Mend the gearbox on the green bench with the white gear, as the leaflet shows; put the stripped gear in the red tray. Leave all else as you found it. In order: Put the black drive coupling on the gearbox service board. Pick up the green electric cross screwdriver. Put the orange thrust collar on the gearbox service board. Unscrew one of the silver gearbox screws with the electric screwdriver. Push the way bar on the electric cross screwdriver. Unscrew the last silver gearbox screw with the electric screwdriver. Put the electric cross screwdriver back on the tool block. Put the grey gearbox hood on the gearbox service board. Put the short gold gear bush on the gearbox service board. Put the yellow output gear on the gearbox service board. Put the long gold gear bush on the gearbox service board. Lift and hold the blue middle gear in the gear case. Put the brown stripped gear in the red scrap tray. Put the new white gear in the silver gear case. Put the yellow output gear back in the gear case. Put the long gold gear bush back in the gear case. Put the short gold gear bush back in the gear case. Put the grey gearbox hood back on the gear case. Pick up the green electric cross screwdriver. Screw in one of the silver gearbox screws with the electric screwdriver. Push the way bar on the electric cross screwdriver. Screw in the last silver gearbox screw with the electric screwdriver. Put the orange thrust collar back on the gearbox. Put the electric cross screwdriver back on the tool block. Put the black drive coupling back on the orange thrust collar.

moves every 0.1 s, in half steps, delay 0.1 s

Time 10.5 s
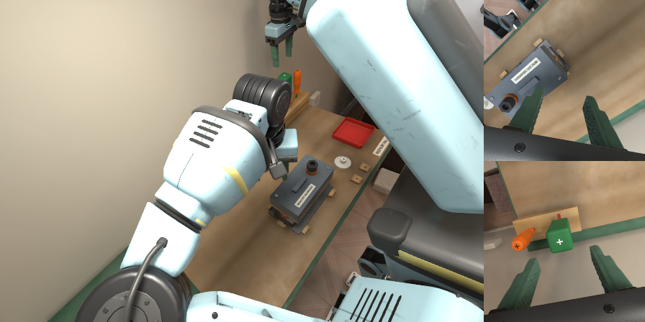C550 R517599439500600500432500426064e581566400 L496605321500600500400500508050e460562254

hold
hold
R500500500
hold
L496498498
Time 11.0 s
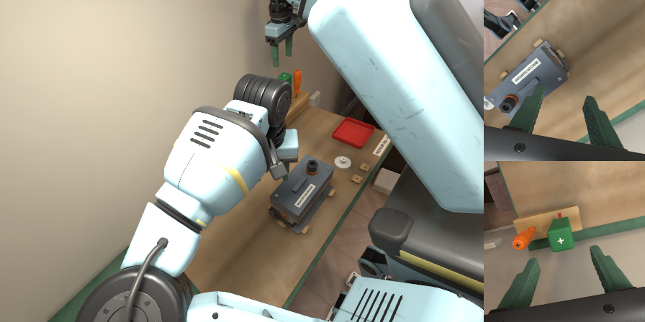C550 R518599439500600500432500426064e580566400 L496605321500600500400500509050e459562254

L490498495500498503500
L486496494498496504500
L483494491498496504500e502486485
L479492489500496506500e505480482
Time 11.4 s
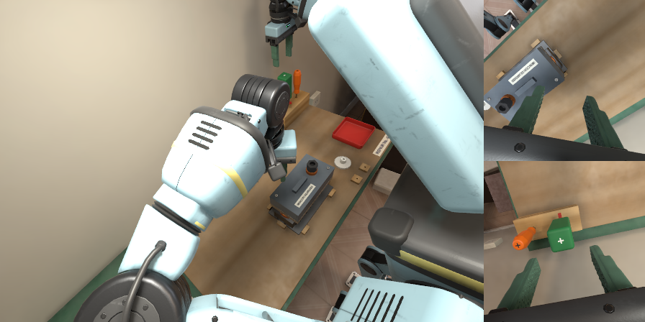C550 R518599439500600500432500426064e581566400 L494605320499600500400499507050e459561253

L474490486500496508500e504480478
L470490481500494508500e505480476
L467488478497492508500e504480472
L463486477497492508500e507476469
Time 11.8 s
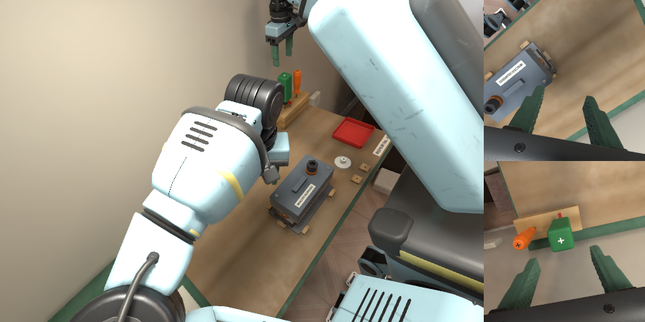C550 R518599439500600500432500426064e581566400 L489603317493600499400494504050e460557248

L460482474498492510500e509474465
L458482468498490510500e509476459
L455478462499488511500e511476455
L454476458499488511500e514476453
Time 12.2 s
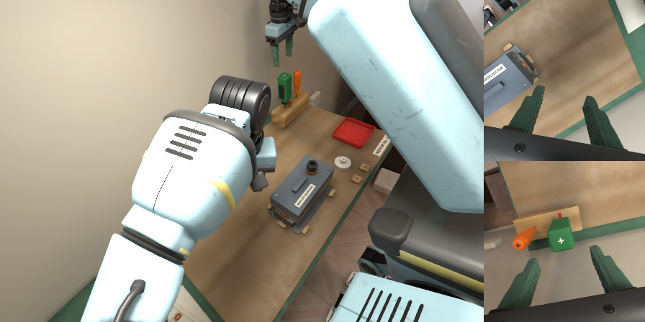C550 R518599439500600500432500426064e581566400 L481600312488599497401488498050e462552240

L454476455498486510500e515476451
L453476451498486510500e517478447
L453474448500486508500e519480443
L453474442501484507500e520486442
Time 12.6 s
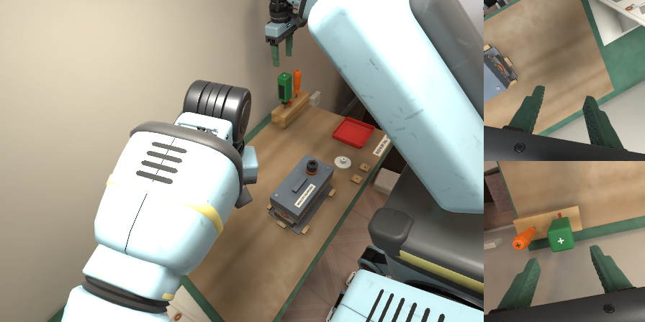C550 R518599439500600500432500426064e581566400 L470594301480598494403479487050e465547229

L456474440501484507500e521488440
L459476434501484504500e523492439
L462476432503484503500e525496435
L465480432503486503500e525504435
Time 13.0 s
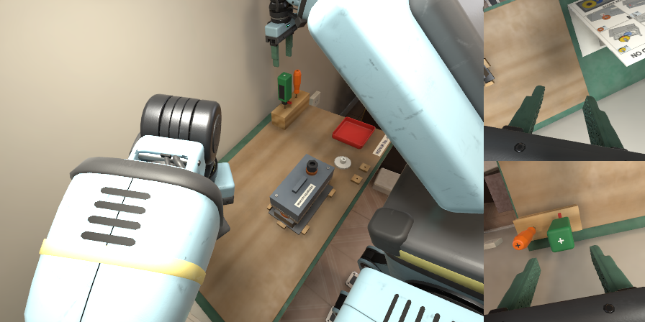C550 R518599439500600500432500426064e581566400 L460589288477597493406475476050e470544215

L468484429503486500500e523510436
L472488431504486499500e523514436
L477492432507486496500e524518438
L482500433507488496500e521526440
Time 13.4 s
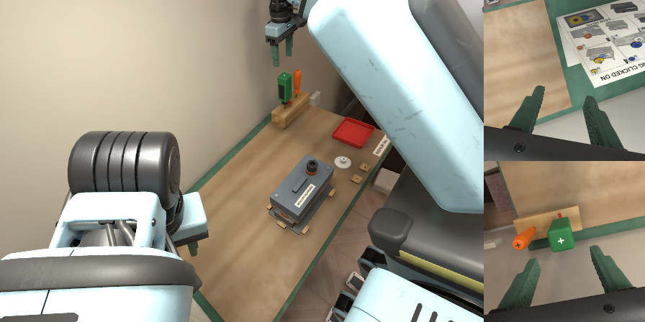C550 R518598439500600500432500426064e581566400 L453585272477597493409476465050e475547201

L485504436509490495500e520534442
L487510441509492492500e518538449
L491516449510494491500e515542454
L495518456510498491500e511546458
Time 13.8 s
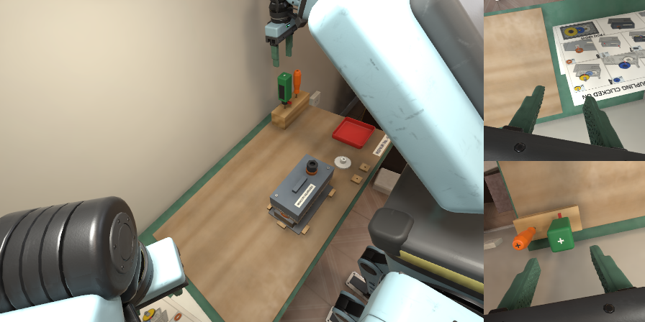C550 R518599439500600500432500426064e580566400 L450586258482598499411484457050e479554188

L499522463512500489500e508550464
L500528470511502488500e503554470
L501528480511506488500e500554479
L503530489513508488500e497556484
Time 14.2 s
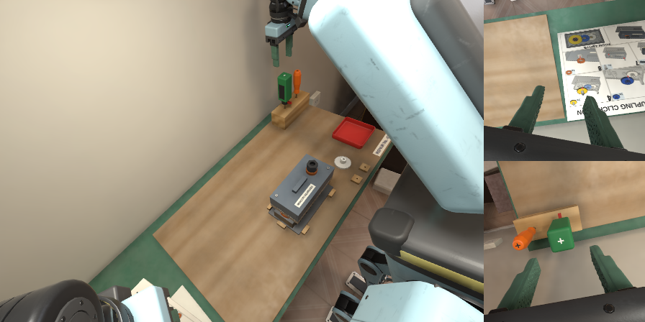C550 R518599439500600500432500426064e581566400 L450591250491599508411495455050e481565180

L506532497512510489500e492556491
L507530507512514489500e487554498
L508530515509518489500e484552503
L509528522510520491500e478548512
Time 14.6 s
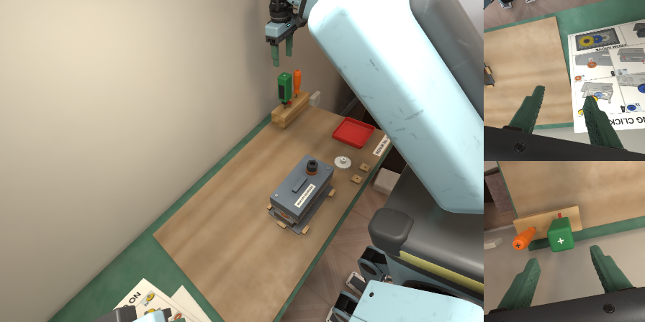C550 R518599439500600500432500426064e581566400 L451598250500598518407507463050e479578177

L511526527509524492500e478550517
L512522535509526495500e472544525
L514520539506526495500e470538530
L515516543504528496500e468530537
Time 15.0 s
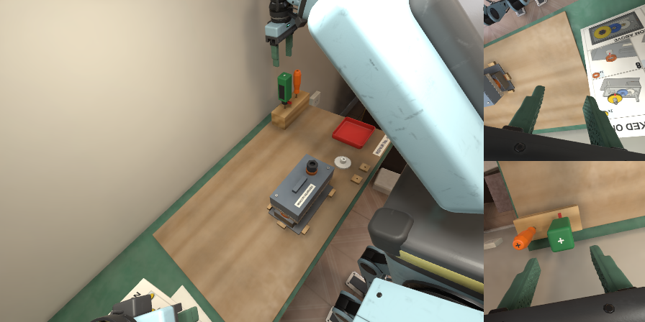C550 R518598439500600500432500426064e581566400 L453603256510597524403515481050e474589181

L516510545504528499500e470524538
L517506546506530500500e469518544
L519504545504530502500e472514541
L519500545500530503500e472504544
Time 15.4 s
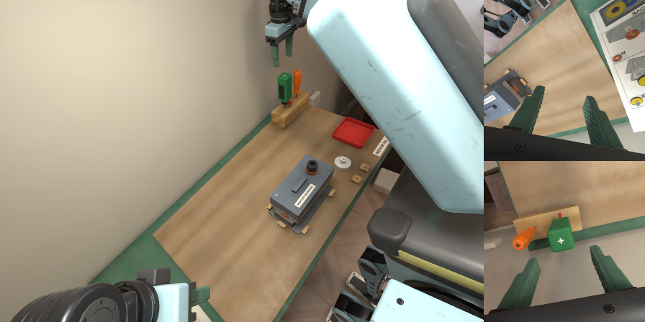C550 R518599439500600500432500426064e580566400 L457606266517596524401516503050e468594190

L519498545498528504500e472500547
L520496544500528506500e475494547
L521494541498528507500e478490541
L519490536498526507500e481482542
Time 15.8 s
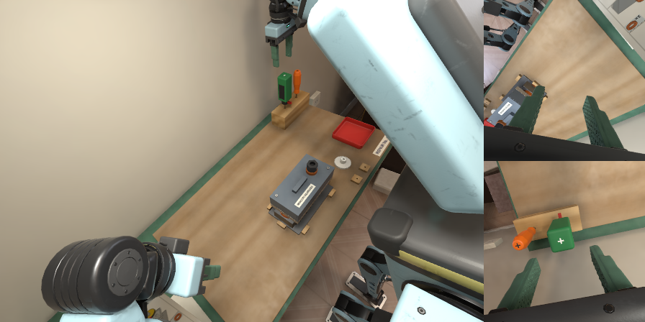C550 R518599439500600500432500426064e580566400 L461605275518596520404513525050e462595200

L520490534497526508500e481486544
L520490531495524510500e484482542
L518490529495522510500e487476536
L516490526495520510500e490472533
